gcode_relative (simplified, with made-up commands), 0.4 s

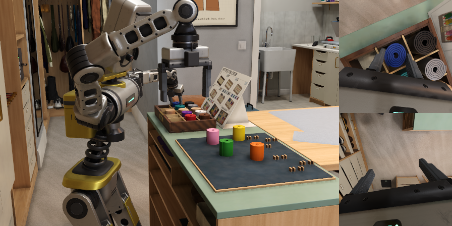R 378 -413 391, 0 0 -100, 81 59 0, 110. L 135 860 75, 10 43 -90, 97 -23 0, 49. Base. Camera 532 -1431 602, -18 95 -24, 98 19 -1

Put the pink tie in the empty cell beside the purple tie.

T2 G91 G1 X-0.3 Y0.3 Z-0.7 A0.0 B0.0 C0.0 S66.8
